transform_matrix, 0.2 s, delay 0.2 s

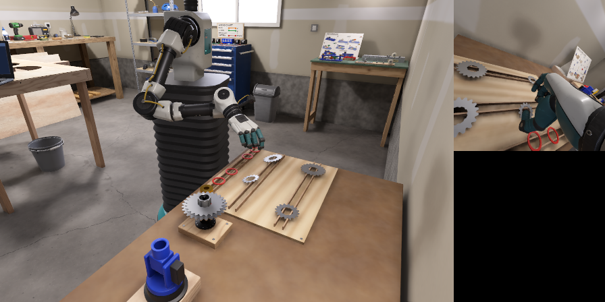R 409 -444 885, 31 -13 -94, 66 -68 32, 30, tips 16 16 107, 16 78 108, 6 44 74, -10 40 66, -21 39 59. Base. Camera 559 -1279 1300, -26 86 -44, 96 29 0
matrix: 0.684 0.659 0.314 0.409 0.719 -0.682 -0.133 -0.444 0.127 0.317 -0.940 0.885; gripper: 0.030; thumb: 0.016 0.016 0.107; index: 0.016 0.078 0.108; middle: 0.006 0.044 0.074; ring: -0.010 0.040 0.066; little: -0.021 0.039 0.059
base: 0.000 0.000 0.000

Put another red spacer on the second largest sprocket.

matrix: 0.470 0.798 0.376 0.398 0.883 -0.427 -0.196 -0.393 0.004 0.424 -0.905 0.871; thumb: 0.016 0.016 0.108; index: 0.016 0.079 0.108; little: -0.022 0.039 0.059
